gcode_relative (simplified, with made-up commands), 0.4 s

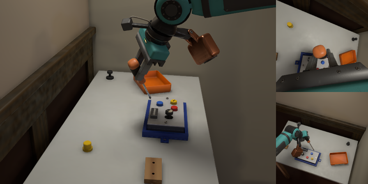R 794 21 174, 45 -14 -88, 59 -69 41, 30. Camera 498 747 470, 34 -84 -42, -92 -39 3

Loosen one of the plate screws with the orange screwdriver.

G91 G1 X-12.7 Y-46.3 Z18.2 A11.0 B-4.7 C-11.9 S0.2
